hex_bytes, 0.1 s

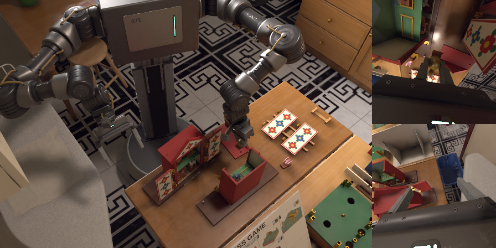R -217 974 572, 41 71 -58, -81 0 -58, 110. L 205 1135 720, 21 98 -3, -61 16 78, 26. Base. Camera 1314, -1 82 58, 100 1 0

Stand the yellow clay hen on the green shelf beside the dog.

8008008008008008000008AF7777B0800800800D1E800800800
